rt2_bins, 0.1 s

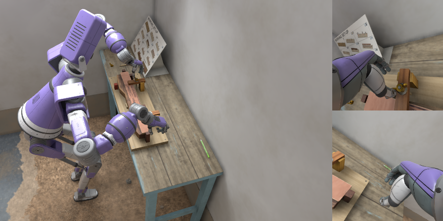R 451 -371 972, 1 0 -100, 100 -1 1, 44, tips 15 17 124, 24 76 125, 6 76 125, -10 40 66. L 494 187 915, -1 0 -100, -82 -57 1, 51, tips 14 -11 125, 24 -76 125, 6 -77 125, -10 -40 66. Base. Camera 109 -1254 2107, 28 64 -72, 94 -33 7

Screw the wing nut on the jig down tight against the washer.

0 128 128 128 128 128 128 138 128 128 128 128 128 128 128 128 128 128 128 128 130 128 128 128 128 128 157 128 128 127 128 128 128 128 128 128 128 128 128 128 128 128
